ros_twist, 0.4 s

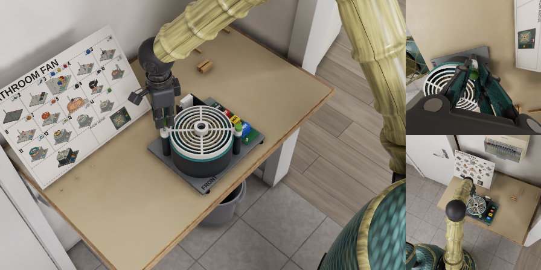R 715 -203 1040, 0 0 -100, 71 -70 0, 17. Base. Camera 242 423 2008, 29 -52 -80, -87 -49 0

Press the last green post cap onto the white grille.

twist: {linear: {x: 0.004, y: 0.005, z: -0.021}, angular: {x: 0.01, y: -0.01, z: 0.00}}
gripper: {position: 0.000}
cmd_vel: {linear: {x: 0.000, y: 0.000}, angular: {z: 0.000}}
